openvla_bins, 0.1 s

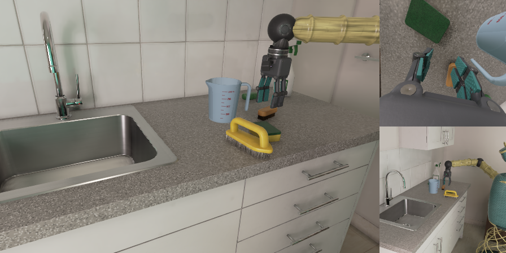R 277 -93 888, -4 91 41, -52 -37 77, 54. Camera 1271, 3 -92 -40

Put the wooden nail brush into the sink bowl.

132 126 143 127 121 124 154
